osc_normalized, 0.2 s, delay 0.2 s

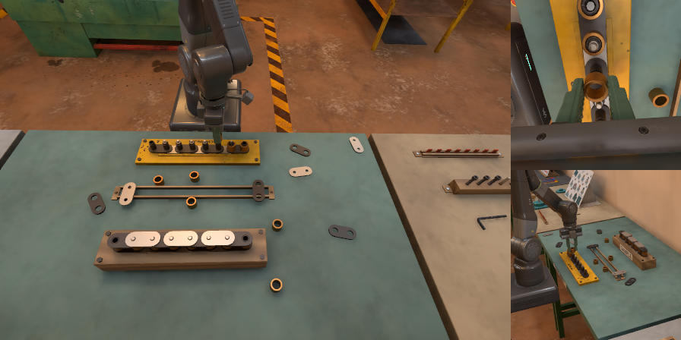R 306 64 82, 0 0 -100, 100 1 0, 26. Base. Camera 837 140 626, -60 5 -80, 2 100 5

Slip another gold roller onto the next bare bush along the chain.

[-0.001, -0.002, -0.057, 0.000, 0.000, 0.000, 0.99, 0.000, 0.000, 0.000]
